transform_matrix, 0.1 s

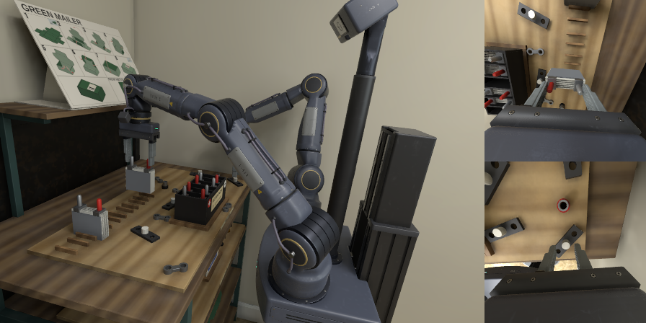R 345 -326 59, 0 0 -100, 1 -100 0, 36. L 588 21 174, 0 0 -100, 100 -2 0, 69. Base. Camera 131 786 449, 16 -94 -29, -98 -20 10
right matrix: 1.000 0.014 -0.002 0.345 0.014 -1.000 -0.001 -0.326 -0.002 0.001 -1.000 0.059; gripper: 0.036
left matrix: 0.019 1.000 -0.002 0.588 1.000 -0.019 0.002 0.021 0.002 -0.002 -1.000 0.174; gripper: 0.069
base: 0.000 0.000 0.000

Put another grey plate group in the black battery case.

right matrix: 1.000 0.014 -0.001 0.345 0.014 -1.000 -0.001 -0.326 -0.001 0.001 -1.000 0.059
left matrix: 0.019 1.000 0.000 0.538 1.000 -0.019 0.001 0.014 0.001 0.000 -1.000 0.221; gripper: 0.059
